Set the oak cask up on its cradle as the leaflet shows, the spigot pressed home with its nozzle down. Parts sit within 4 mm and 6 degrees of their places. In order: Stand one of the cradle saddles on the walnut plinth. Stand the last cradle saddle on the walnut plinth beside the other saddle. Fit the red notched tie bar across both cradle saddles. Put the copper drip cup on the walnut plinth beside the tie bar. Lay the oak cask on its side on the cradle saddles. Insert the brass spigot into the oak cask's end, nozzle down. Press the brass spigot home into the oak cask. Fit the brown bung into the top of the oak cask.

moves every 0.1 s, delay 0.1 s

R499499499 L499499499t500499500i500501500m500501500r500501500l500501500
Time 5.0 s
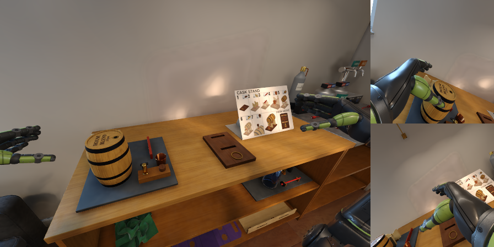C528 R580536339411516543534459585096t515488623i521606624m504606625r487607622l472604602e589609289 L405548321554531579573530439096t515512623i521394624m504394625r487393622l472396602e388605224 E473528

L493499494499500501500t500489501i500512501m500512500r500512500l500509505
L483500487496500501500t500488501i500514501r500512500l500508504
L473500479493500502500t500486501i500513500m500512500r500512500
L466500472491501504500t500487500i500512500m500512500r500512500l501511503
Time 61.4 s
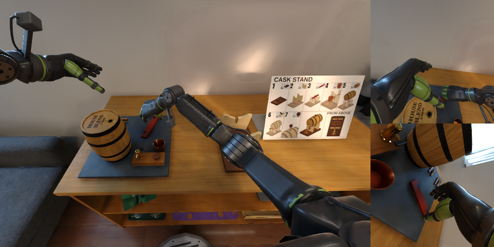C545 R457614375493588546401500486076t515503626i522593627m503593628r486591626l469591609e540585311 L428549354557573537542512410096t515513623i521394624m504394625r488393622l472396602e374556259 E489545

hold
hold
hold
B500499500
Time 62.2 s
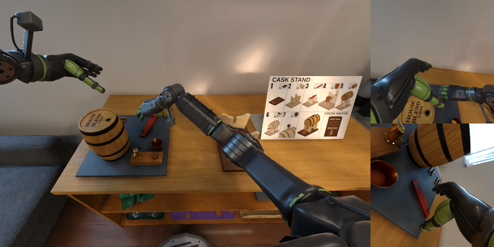C545 R458613375494589546401500486096t516488623i521605624m504606626r487607622l472603603e541585311 L429550354558573536542511410096t515513623i521394624m504394625r488393622l472396602e375556259 E489545

B474451500
B474450501
B476453501
B480462500
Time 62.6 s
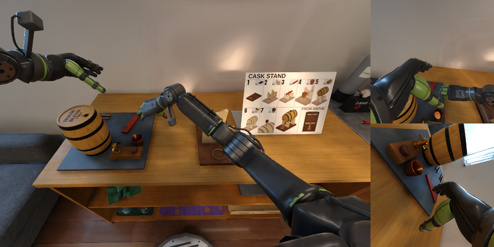C545 R457612375493588546401499486096t516488623i521605624m504606626r487607622l472603603e536585312 L428548354557573537542512410096t515513623i521394624m504394625r488393622l472396602e370556261 E489545

B486474500
B493488500
hold
hold
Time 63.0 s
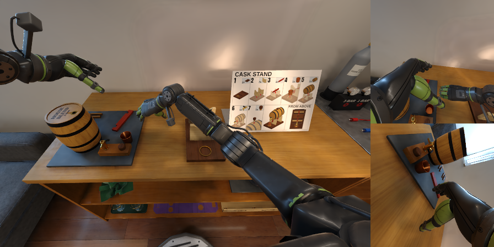C545 R456613376493588546401499486096t516488623i521605624m504606626r487607622l472603603e537585312 L427549355557574537542512410096t515513623i521394624m504394625r488393622l472396602e372556260 E489545

hold
L504498498500500500500
L506497497
hold
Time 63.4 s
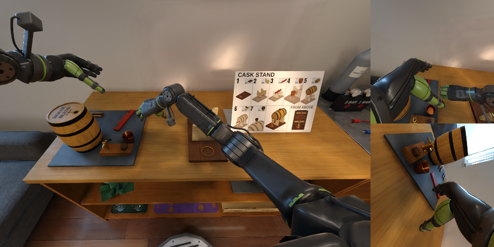C545 R457613375493588546401500486096t516488623i521605624m504606626r487607622l472603603e540585311 L428550355558573537542511410096t515513623i521394624m504394625r488393622l472396602e375556259 E489545

hold
hold
hold
hold
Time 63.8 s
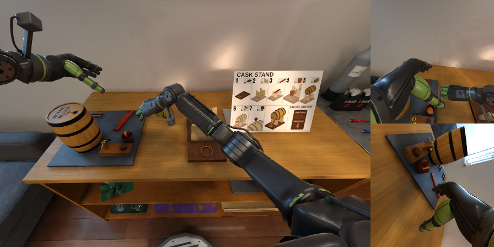C545 R457613375493588546401500486096t516488623i521605624m504606626r487607622l472603603e540585311 L428549355557573537542512410096t515513623i521394624m504394625r488393622l472396602e374556259 E489545

E504499
E521494
R502499499 E543488
E555485
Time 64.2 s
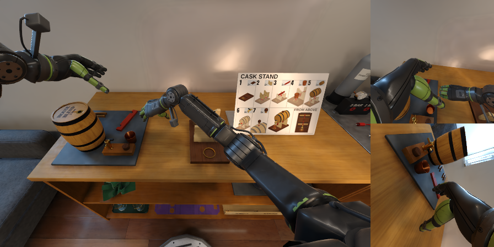C544 R464613377495588547400500491096t516488623i521605624m504606626r487607622l472603603e543585309 L434550357559573534538512408096t515513623i521394624m504394625r488393622l472396602e376556264 E492544

E546487
hold
hold
hold
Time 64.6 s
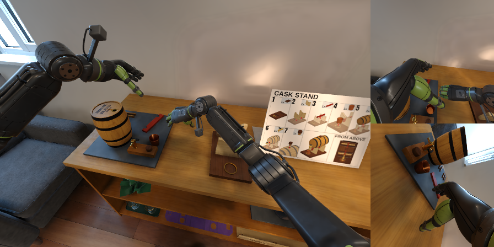C541 R491614380504588547400500509096t516488623i521605624m504606626r487607622l472603603e557587299 L458551366564573523521512403096t515513623i521394624m504394625r488393622l472396602e384558285 E502541

hold
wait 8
R508491490 L500510505499496503500t500487501i500507501m500509500r500508500l500506503
R516483482 L498522511498492505500t500483501i500512501m500513500r500512500l500509505
R524476475 L500531515497489507500t500486500i500513500m500513500r500511499
